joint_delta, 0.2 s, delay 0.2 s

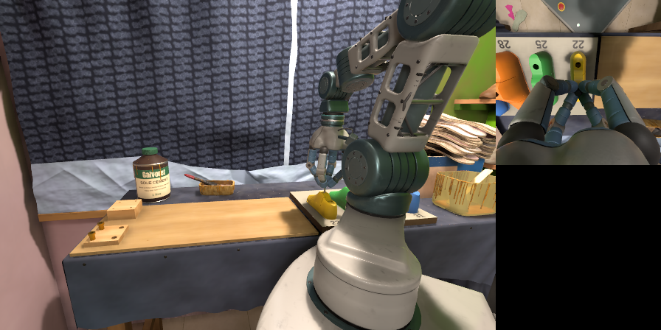R joints 91 -41 -25 140 -2 66 -44, 191 -310 114, 1 1 -100, 100 -6 1, 8, tips 0 -14 156, 14 0 157, 0 12 157, -13 0 157. Torso joints 447. Base. Camera 55 339 324, 51 -82 -25, -85 -53 1

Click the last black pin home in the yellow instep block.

R500500500500500500500512t500496500i505500500m500507500r492500500 B500500500
